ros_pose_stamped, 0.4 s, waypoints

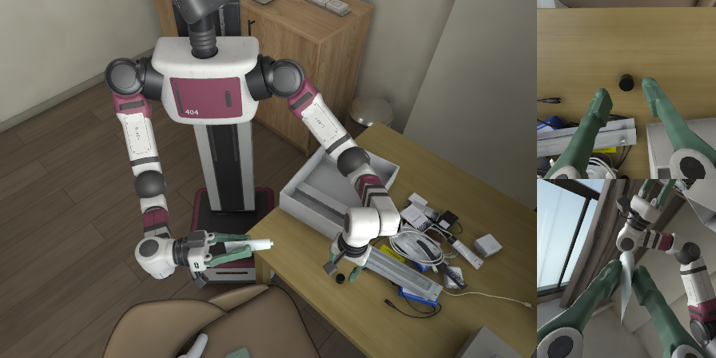R 508 107 225, -4 100 9, -96 -2 -28, 14. L 495 352 63, 8 -4 -100, -50 -86 0, 40. Camera 910 155 983, -62 1 -79, 1 100 0
right_pose: {position: {x: 0.5080, y: 0.1068, z: 0.2252}, orientation: {x: -0.549, y: 0.392, z: 0.455, w: 0.581}}
right_gripper: {position: 0.0137}
left_pose: {position: {x: 0.4951, y: 0.3516, z: 0.0632}, orientation: {x: 0.965, y: -0.260, z: 0.042, w: 0.009}}
left_gripper: {position: 0.0404}

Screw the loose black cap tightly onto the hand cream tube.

right_pose: {position: {x: 0.4973, y: 0.0882, z: 0.2386}, orientation: {x: -0.583, y: 0.145, z: 0.284, w: 0.747}}
right_gripper: {position: 0.0091}
left_pose: {position: {x: 0.4954, y: 0.3515, z: 0.0634}, orientation: {x: 0.965, y: -0.260, z: 0.043, w: 0.009}}
